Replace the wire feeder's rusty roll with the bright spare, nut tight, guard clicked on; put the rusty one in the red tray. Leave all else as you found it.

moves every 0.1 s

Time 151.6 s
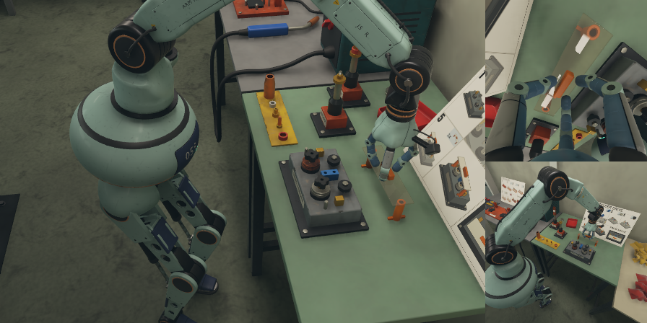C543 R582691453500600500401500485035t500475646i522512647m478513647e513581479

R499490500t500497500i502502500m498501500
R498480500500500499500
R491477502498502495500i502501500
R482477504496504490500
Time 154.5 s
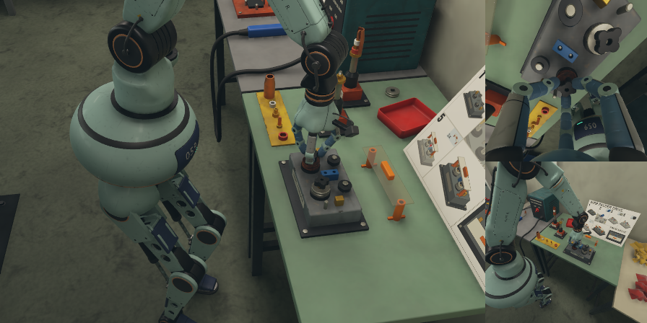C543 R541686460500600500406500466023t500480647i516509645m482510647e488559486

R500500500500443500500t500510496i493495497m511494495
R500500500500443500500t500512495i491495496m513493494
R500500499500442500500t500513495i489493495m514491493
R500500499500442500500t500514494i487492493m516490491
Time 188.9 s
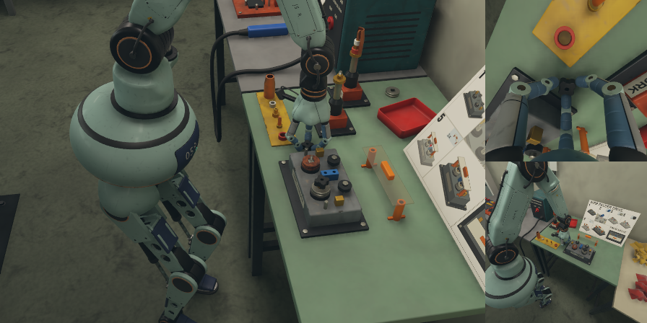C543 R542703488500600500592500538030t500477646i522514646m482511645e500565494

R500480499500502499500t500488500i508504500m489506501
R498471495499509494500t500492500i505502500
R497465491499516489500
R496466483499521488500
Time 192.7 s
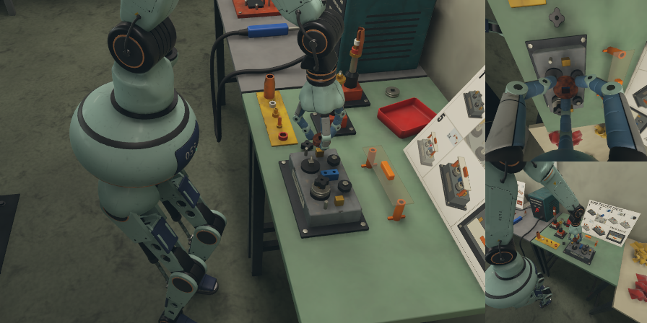C543 R548677465514599496588486454034t500475646i521512646m477513646e481555492

R539493532499509486500
R542499534501509489500
R543504534503509492500
R543506534505509494500
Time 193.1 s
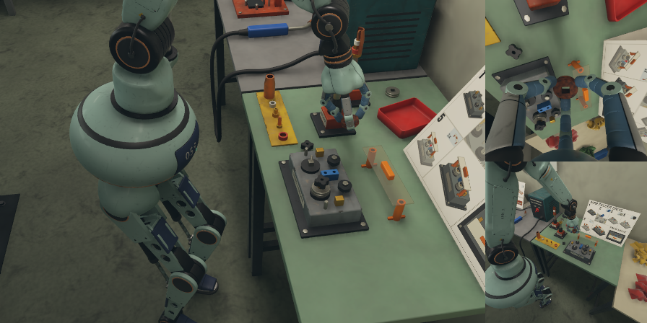C543 R566676480529595493577472443034t500475646i521512646m477512646e485556496

R543508535506509496500
R542509534506508497500
R543510533506508497500
R543511533506508497500
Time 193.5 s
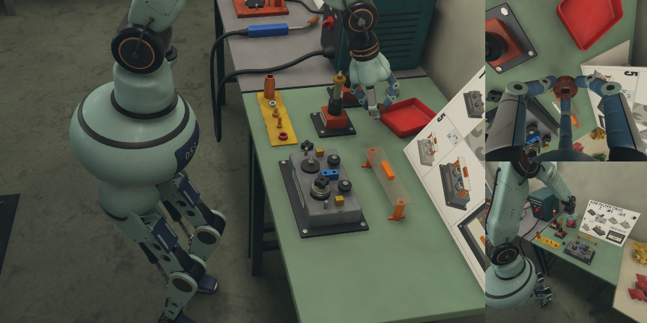C543 R585680495533594497567474431034t500475646i521512646m477512646e498563499

R542511533506508497500
R542511534506508497500
R540511532505508498500
R537511529505507498500
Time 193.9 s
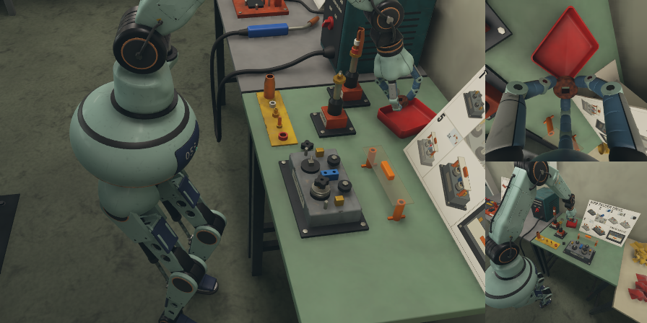C543 R603684510535594500557479421034t500475646i521512646m477512646e511574504

R528509522504505498500m515494494
R518506513503503498500
R508503506502502499500
hold
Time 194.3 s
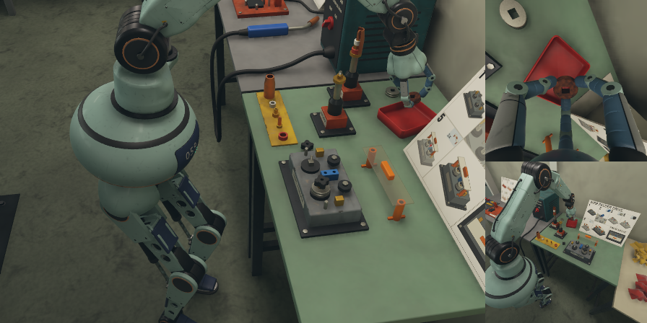C543 R611687517536593502552482417034t500475646i521512646m477513646e517580507

R500500501500500499500
hold
hold
hold
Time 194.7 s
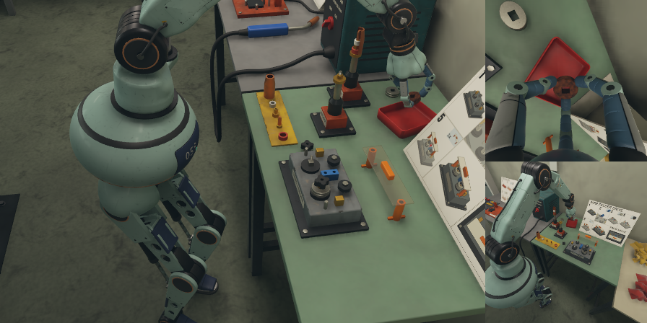C543 R612687517537593502552481417034t500475646i521512646m477513646e517580507

R503511500
R506523501
R508530501500499500500
R507530502
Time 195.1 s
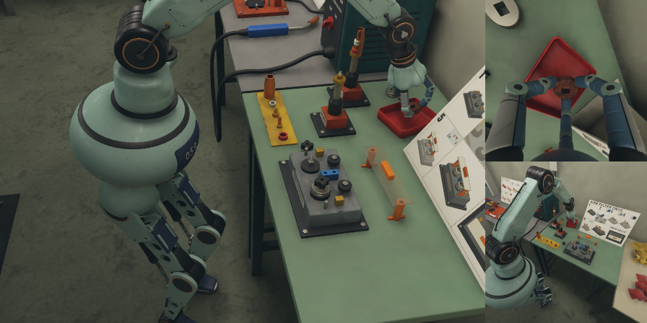C543 R614698517537593503553481417034t500475646i521512646m477513646e521585508

R504523501
R501513501
R500505500
R500501500
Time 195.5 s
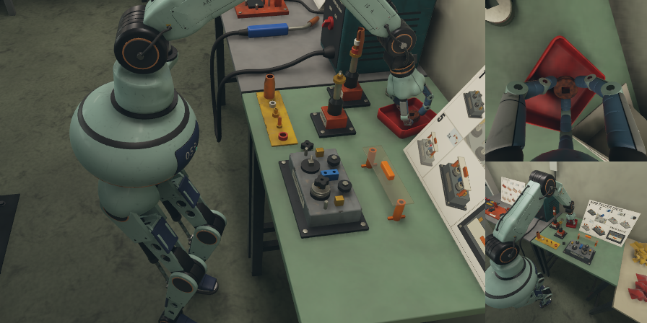C543 R615703518537593503553481417034t500475646i521512646m477513646e524590508

hold
hold
Rt500506498i492495497m507497498
Rt500501500i499500500m501500500
Rt500498500i502501500m498501500
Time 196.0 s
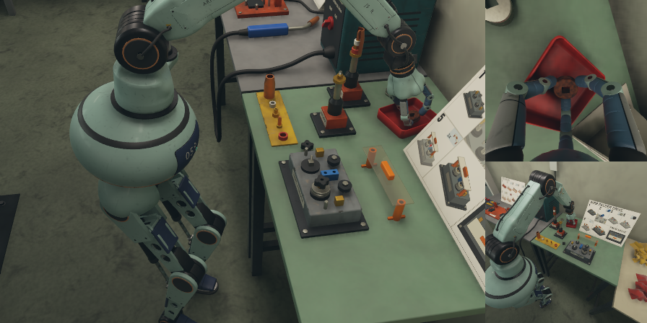C543 R615703518537593503553481417036t500474646i521512646m476513646e524590508

R499497500t500496500i503502500m497502500
R497489500
R494480501i503502500m499501500
R493475505501501501500t500499500i503502500
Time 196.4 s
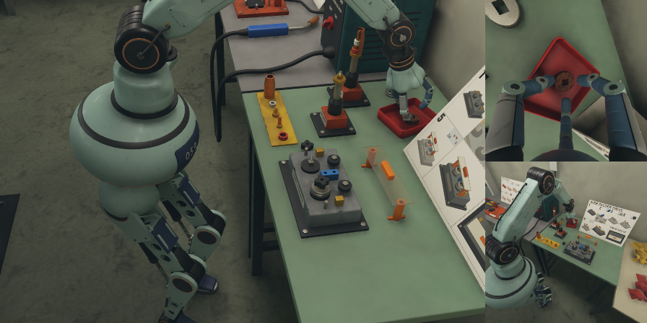C543 R613697518537593503553481417043t500471646i525514646m474515646e522586508

R494474510501502502500t500499500
R495481520502503502500
R497490529503504503500m499501500
R498498540502505508500
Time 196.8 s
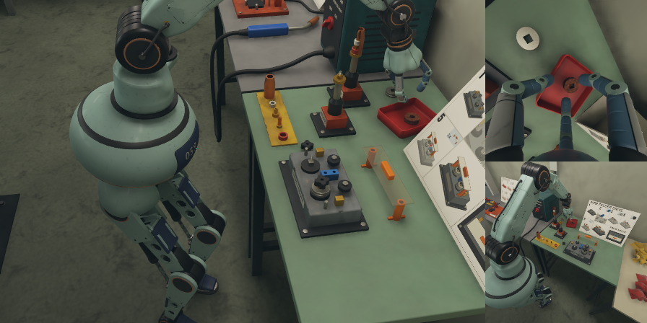C543 R611690526534594504549485414045t500470646i526515646m474515646e519582511

R498506547502506513500t500499500
R498509546501506514500
R498508540500506513500
R498505528500504509500
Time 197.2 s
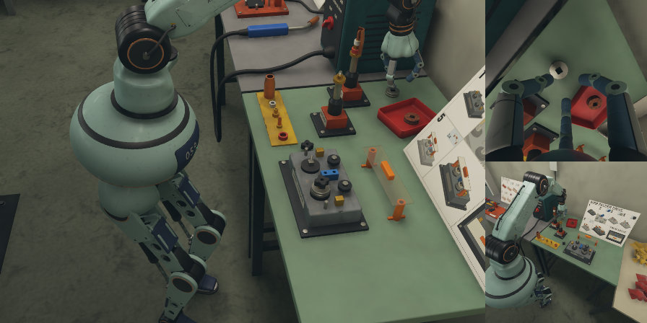C543 R609693547514599502543496410046t500469646i527516646m473516646e525593522

R499503515501502505500
R499501507
hold
hold
hold
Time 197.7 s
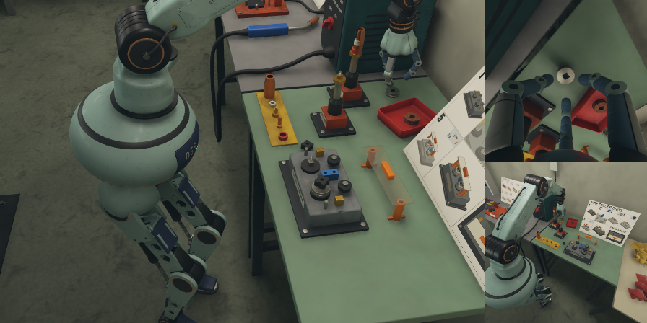C543 R609694550511599503542498409046t500469646i527516646m473516646e526596524

hold
R502509500499500505500t500498500i502501500m499501500
R503518500498500509500
R503524500498500507500
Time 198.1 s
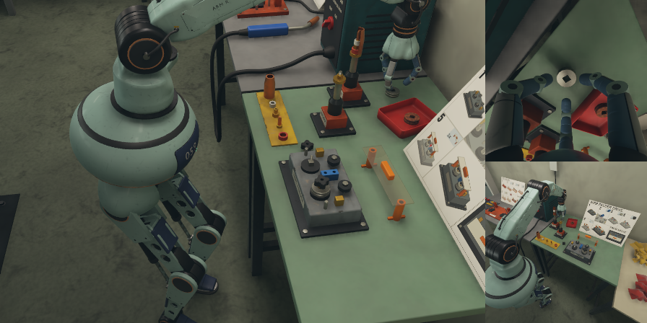C543 R610699550503600501542500409049t500467646i528516647m472516646e529603525

R502523500498500504500m499500500
R501517500499500502500
R500511501
R500505500500500500500
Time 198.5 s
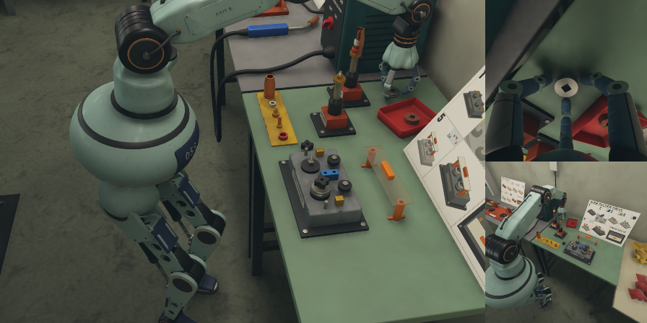C543 R610705550500600500542500409050t500467646i528517647m472516647e532611526

hold
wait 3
Rt500509500i496497500m504498500
hold
Rt500504500m504498500
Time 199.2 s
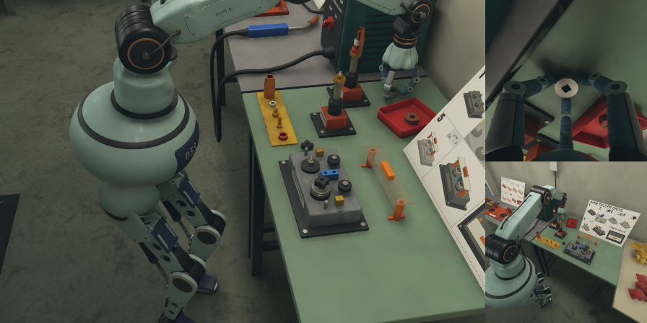C543 R610706550500600500542500409042t500473646i526515647m474515647e532611526

Rt500499500i496498500m504498500
Ri496498500m504498500
Ri499500500m504498500
Rt500505499i494497498m505497498
Rt500510497i488493495m511494495
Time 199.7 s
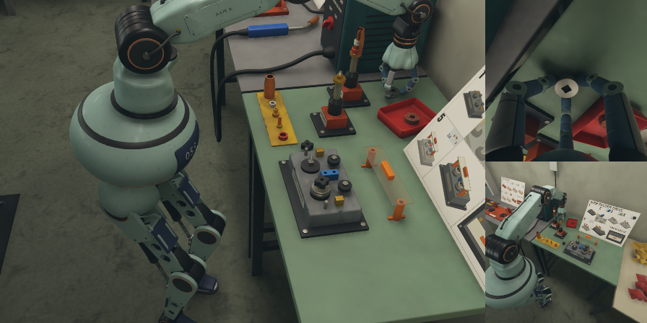C543 R610705550500600500542500409038t500473646i524513647m477513647e532611526

Rt500514495i483491492m515491492
Rt500512495
hold
hold
Rt500511496i485491493m515493493
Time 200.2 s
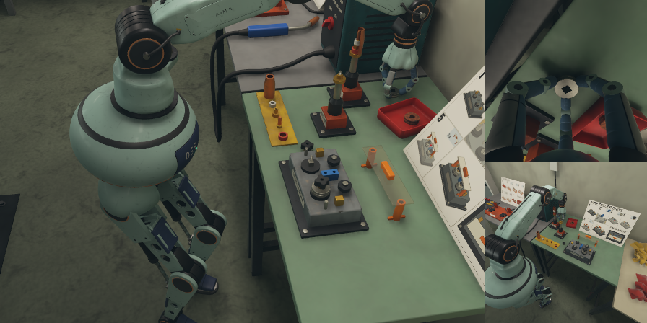C543 R610706550500600500542500409034t500475646i522513646m478512646e532611526

hold
R500494499
R500485498500501499500
R498478492501503496500
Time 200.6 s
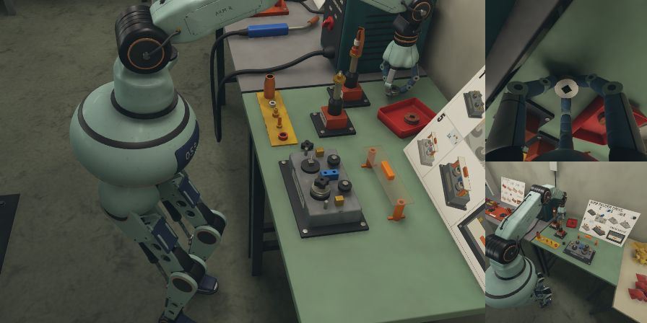C543 R610704550500600500542500409034t500475646i522513646m479512646e531609526

R496475482501507493500
R493474471502511489500
R490471462504515486500
R485471458504516486500
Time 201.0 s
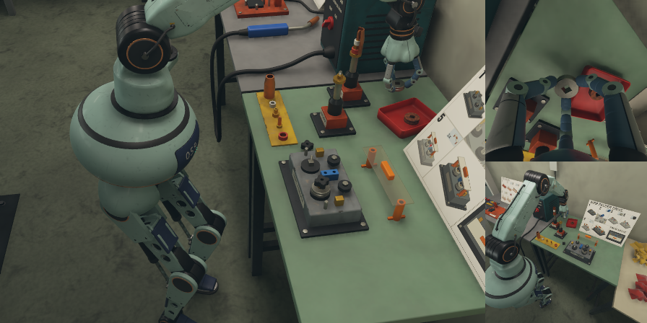C543 R607691538517599502526498403034t500475646i522513646m479512646e522588517

R480474457504517488500
R474478456504518492500
R470483457504518495500
R468487460504517497500
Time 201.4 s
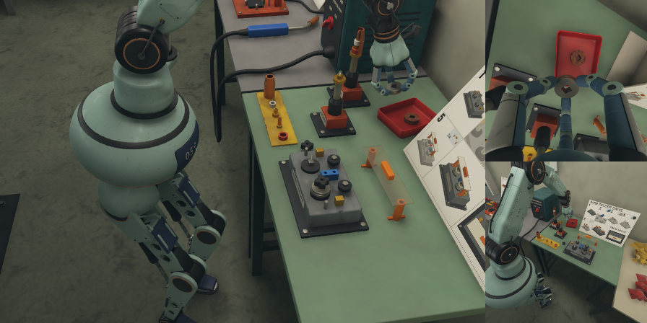C543 R597682518531595502499502400034t500475646i522513646m479512646e508571507

R466488460503517499500
R464490461503517500500
R463492462503517501500
R463493462502517501500
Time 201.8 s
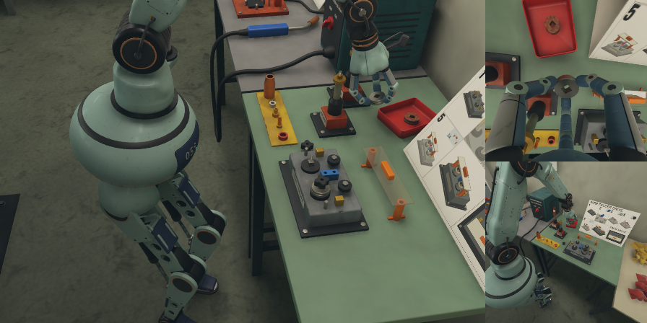C543 R582677501533594499473508404034t500475646i522513646m479512646e495561501

R463493462502517502500
R462494463503517503500
R462495462503517503500
R462497462503517504500
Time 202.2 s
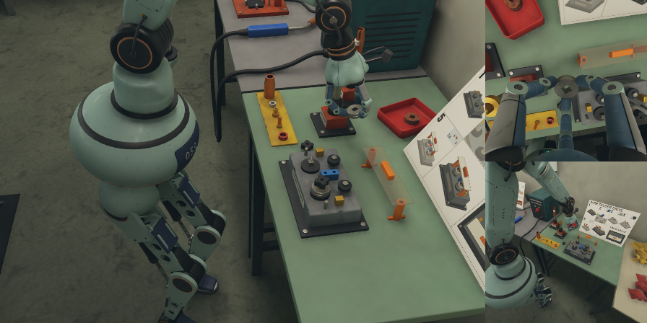C543 R567675486531595495452511413034t500475646i522513646m479512646e483555497

R462499462503517506500
R463503461504517509500
R465508462505517513500i484492493m514494494
R471512468506515515500
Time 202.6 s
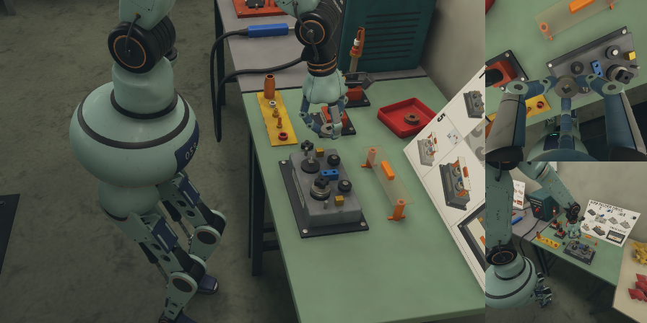C543 R548676467517598495428509432034t500475646i522513646m479512646e479554493

R478515475505512515500
R487514484503507512500
R494512492501503507500
R498508497500501502500
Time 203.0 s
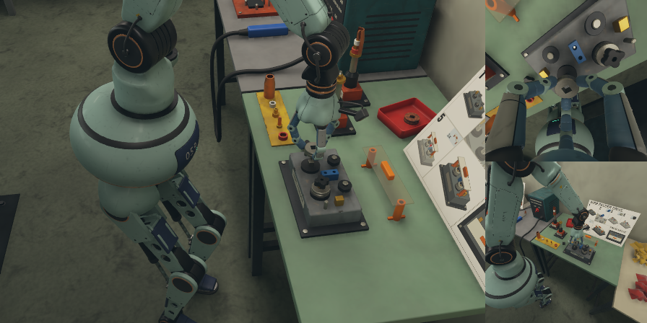C543 R541681460501600500419501441034t500475646i522513646m479513646e486558487

hold
R500501500
hold
hold
hold
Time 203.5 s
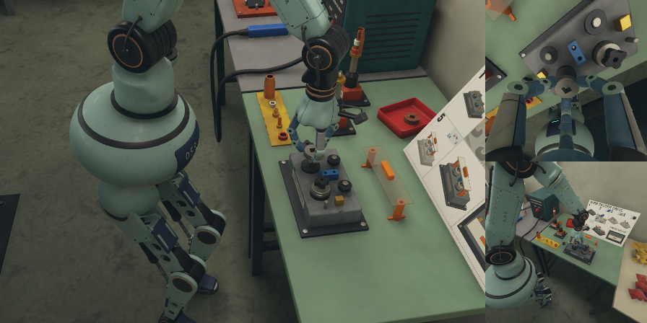C543 R541683459500600500419500442034t500475646i522513646m479513646e486558487

R500500500
R500502501500499500500
R501504501
R501505501
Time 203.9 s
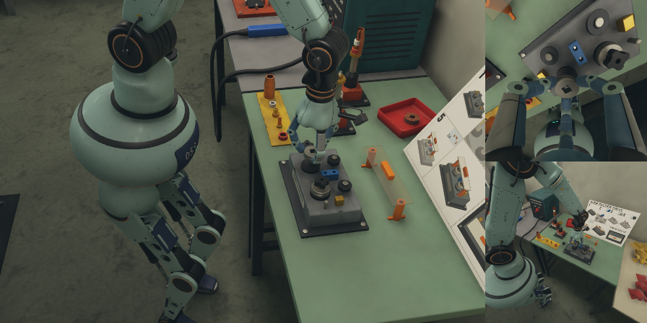C543 R541684460500600500419500441034t500475646i522513646m479513646e487559487

R500505500
R499505500
R500504500
R500504500
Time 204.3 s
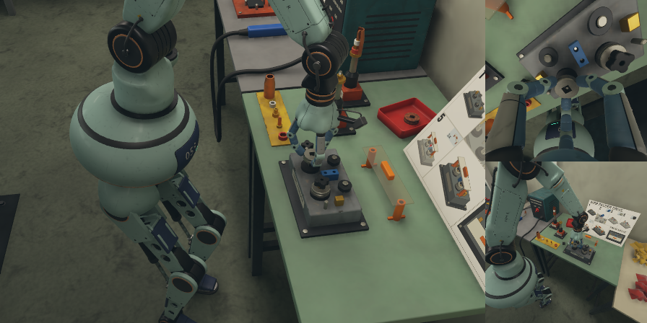C543 R541686460500600500419500441034t500475646i522513646m479513646e488559486

R500505500
R500505500
R500504500
R500504500
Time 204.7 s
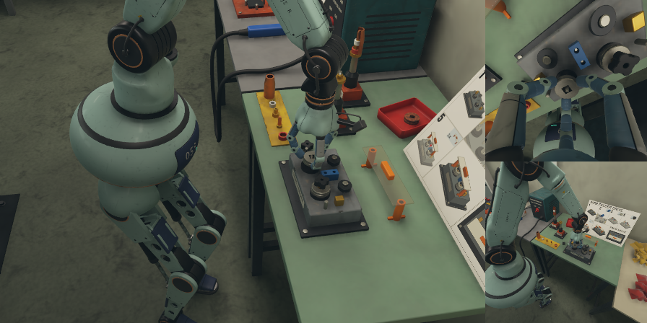C543 R541688460500600500419500441034t500476646i522513646m479513646e490560485

R500505500
R500506500
R500505500
R500505500
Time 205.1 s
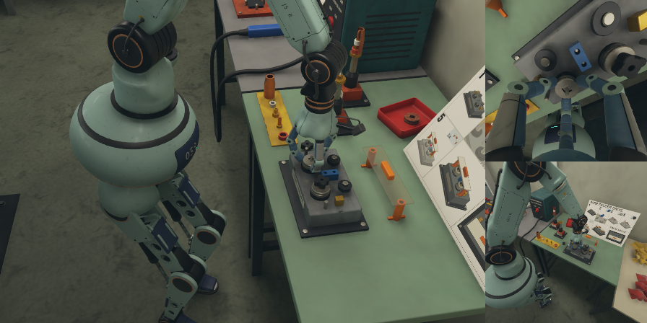C543 R541691459500600500419500441034t500476646i522513646m478513646e491561485

hold
R500501500
R500500500
Rm515494494
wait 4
Rt500506497i491495496m509497497
Rt500501500i499500500m501500500
R500500500500499500500t500498500i502501500m498501500
R500499500t500496500i503502500m497502500
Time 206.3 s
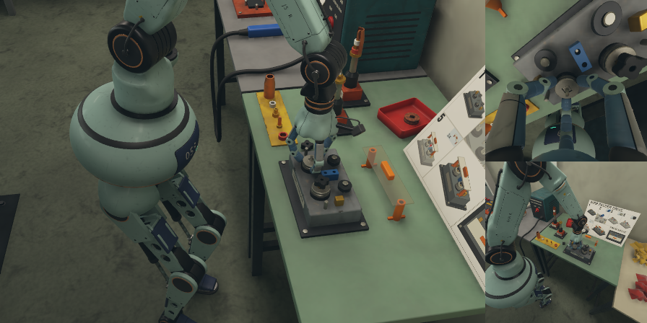C543 R541691460500600500419500441036t500475646i523514646m478514646e491561484

R500490500
R500481501500499499500
R499479503498490496500t500499500m499500500
R499482506496480493500t500498500i501500500m498500500
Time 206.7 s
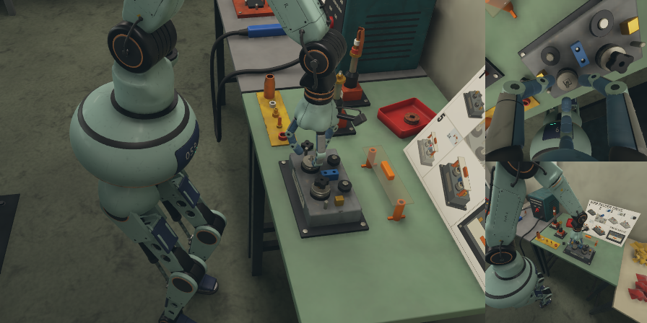C543 R541686460502600499422501438042t500471646i526516646m475515646e486558487

R500486509493469491500t500498501
R500490513491460490500
R499495517491454493500
R499498519490450497500
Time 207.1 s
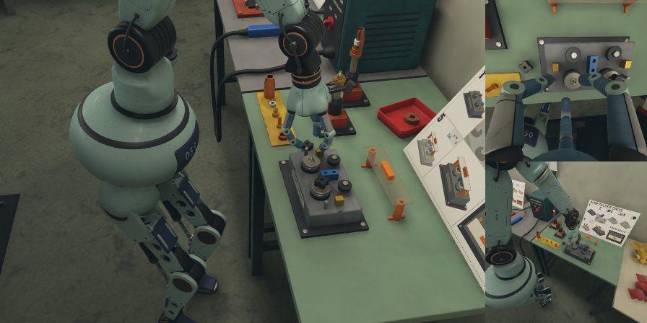C543 R541680465518598493471499404045t500469647i526516646m474515646e477553493

R500501520489449500500
R501504521489449501500
R500506521490450502500
R500508519489450502500
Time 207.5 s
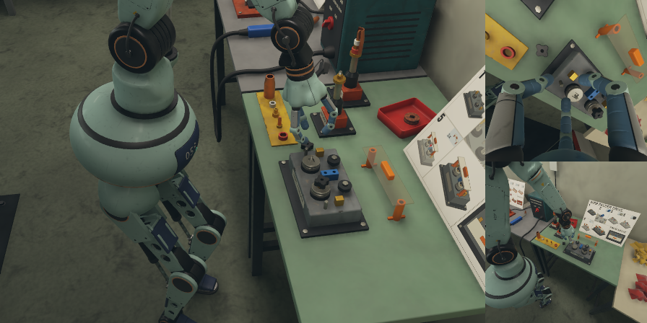C543 R541681474523597493546483413045t500469647i526516646m473515646e475552496

R499510518488449502500
R499511518488449502500
R499512518488449502500
R499513517487450502500
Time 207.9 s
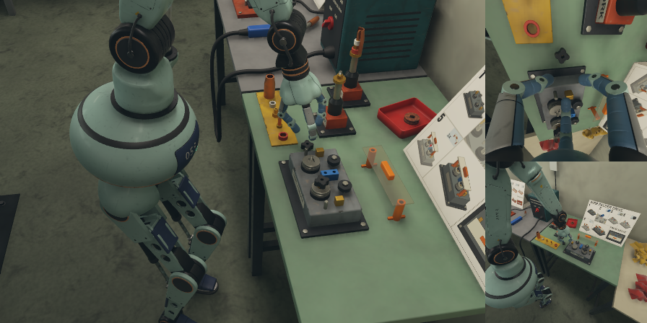C543 R541686482526596494593473475045t500469647i526516646m473515646e478553497

R499512515489456501500
R499511513490462501500
R499508509493474501500
R499504505496485500500
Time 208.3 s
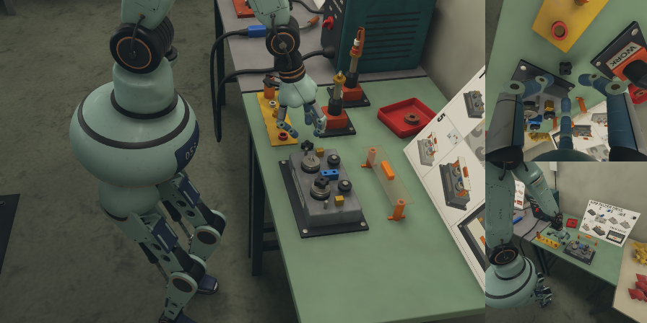C543 R540691488528596495591475533045t500469647i526516646m473515646e481554497

hold
R500500501500499500500
hold
hold
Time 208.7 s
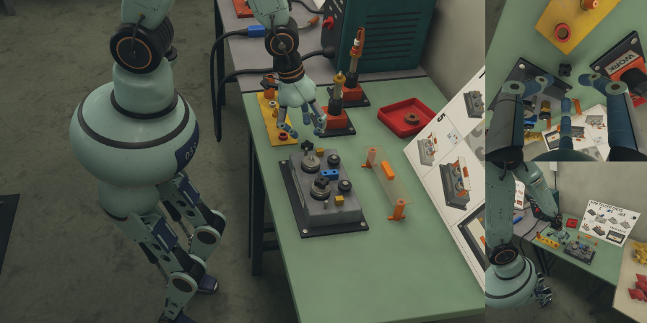C543 R540691488528596495589476538045t500469647i526516646m473515646e481554497

hold
R502504500501502504500t500502500i498499500m502499500
R504508500503505510500t500506498i493495498m507496498
R506512500504508515500t500502499i497498499m502499499
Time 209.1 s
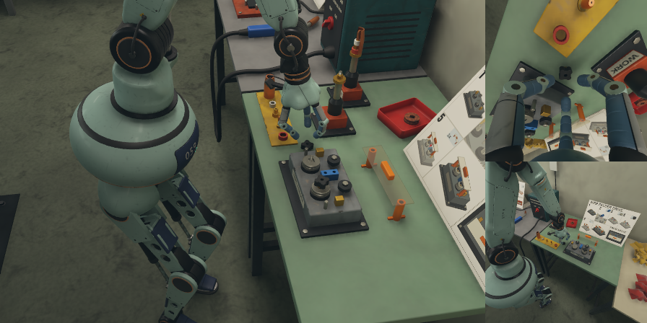C543 R541693488521598496592482534041t500471646i525514646m475514646e485556497

R507516500505509517500t500507498i492495497m508496497
R505520500504507514500t500501500i499500500m501500500
R503522499502505509500t500505499i493496498m507496498
R501517499t500496502i505503503m496502503
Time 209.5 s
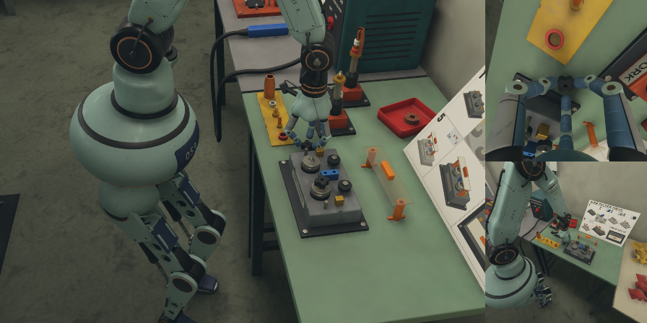C543 R542701488500600500597499523031t500476645i520511645m480512644e498563494

R500510500i505503502
R500505500
hold
R500500500m499501500
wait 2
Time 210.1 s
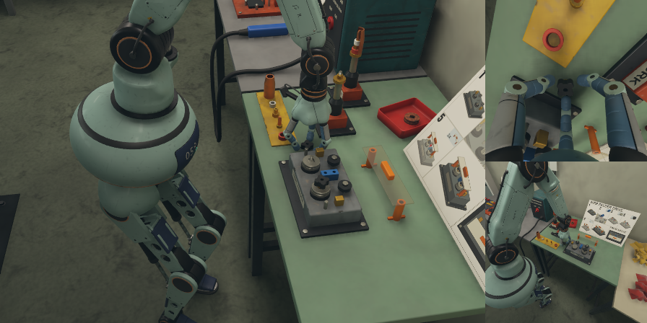C543 R542704488500600500597500523040t500472647i524514647m476514647e500565494

Rt500511500i490494500m506497500
Rt500502499i498499499m503498499
Rt500506498i493496497m508495497
Rt500505500i495497500m505497500
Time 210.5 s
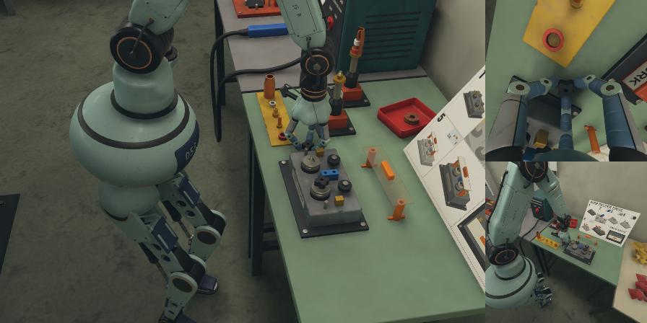C543 R542704488500600500597500523028t500477646i519511645m481511645e500565494

Rt500504501i498498501m503498501
Rt500498500i503502501m499501501
Rt500502498i496497497m504498498
Rt500507496i490494494m510494494
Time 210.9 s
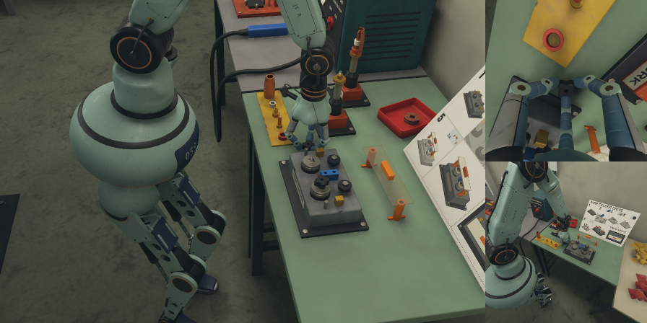C543 R542704488500600500597500523026t500479646i519511646m483510646e500565494

R500494500500499500500t500510496i488493494m511493494
R500483499500496500500t500507497i492495496m507496496
R499475495499486498500
R498472490497469495500
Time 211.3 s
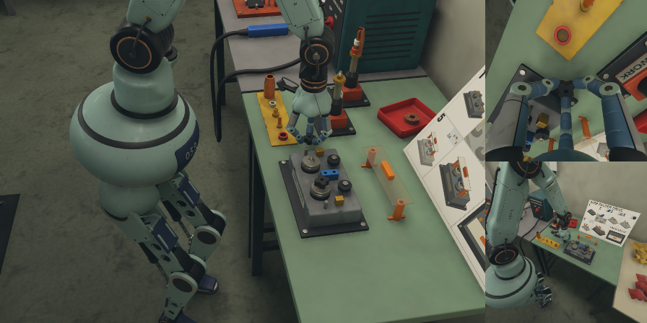C543 R542697487502600500594499533024t500480646i517510645m484509645e495561495

R498470486496457494500i492495496m508496496
R498468483494451494500t500508497i490494496m510495496
R497470481492449494500t500509496i489493495m511494495
R498471479490447495500t500510496i488493494
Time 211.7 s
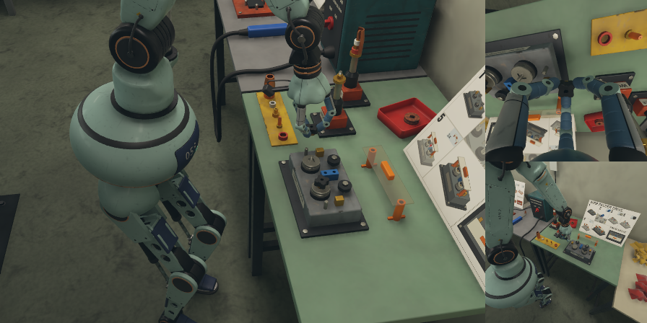C543 R542682479515599496541497591023t500480646i517510645m484509645e480554495

R498475475489446498500m511494494
R498480471488446501500
R498488469490447505500
R499497470493450510500
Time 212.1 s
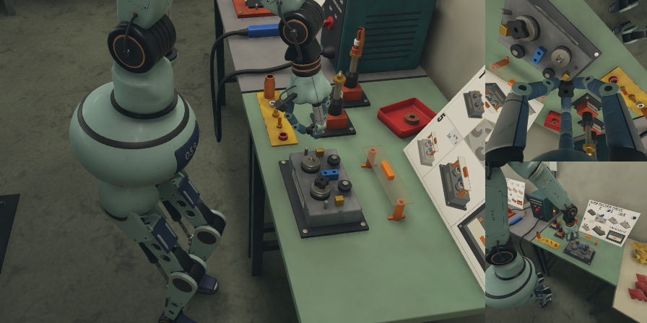C543 R541675468517598494472511595023t500480646i517511645m484509645e474552495

R500505474498457512500
R501511482502467513500
R501514490502479511500
R500513495501490506500
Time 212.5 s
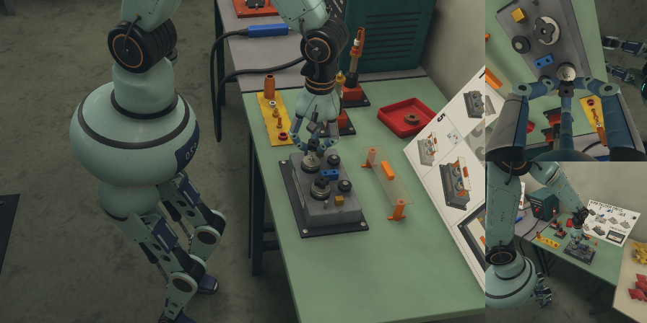C543 R541680460500600500427500568023t500480645i517511645m484509645e484557488

R499509499t500508497i490493496m509496496
Rt500506497i493494496m507497497
hold
hold
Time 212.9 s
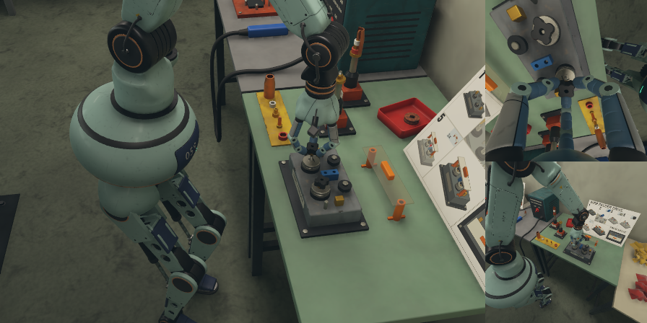C543 R541682459500600500426500567023t500480645i518510645m484510645e485558487

Ri492495496
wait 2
R500501499
R501503498
R501504498
